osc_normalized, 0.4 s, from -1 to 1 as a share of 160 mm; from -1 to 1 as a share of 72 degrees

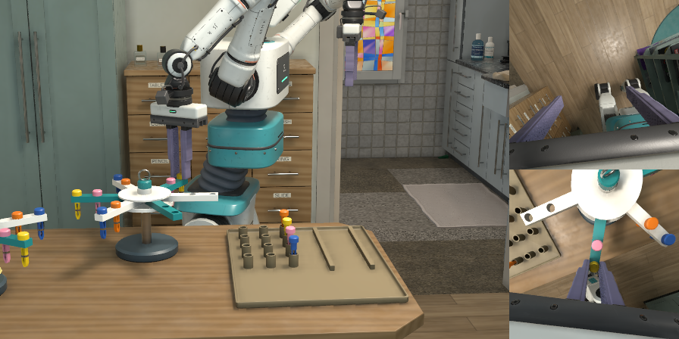R -26 -442 148, 0 1 -100, -96 28 0, 19. L 320 190 292, 0 0 -100, 0 -100 0, 128. Base. Camera 495 -2139 620, -19 95 -25, 98 20 0

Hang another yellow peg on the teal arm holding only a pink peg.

[0.000, 0.000, 0.000, 0.000, 0.000, 0.000, 0.48, 0.000, 0.000, 0.000, 0.000, 0.000, 0.000, -1.00, 0.000, 0.000, 0.000]
